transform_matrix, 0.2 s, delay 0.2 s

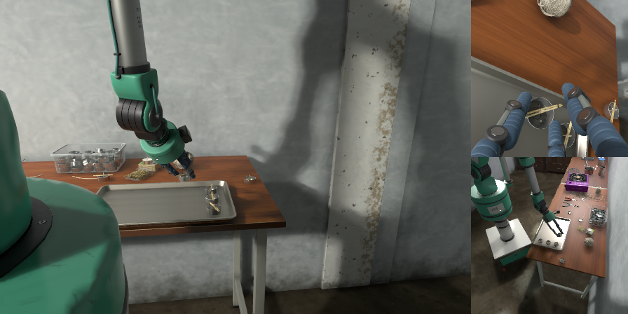R 670 395 76, 69 26 -68, 63 25 74, 45. Camera 29 -283 385, 76 58 -28, 61 -80 1
matrix: -0.362 0.629 0.688 0.670 0.932 0.249 0.263 0.395 -0.006 0.736 -0.677 0.076; gripper: 0.045

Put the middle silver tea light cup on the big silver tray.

matrix: -0.376 0.631 0.679 0.656 0.927 0.261 0.271 0.394 -0.006 0.731 -0.683 0.055
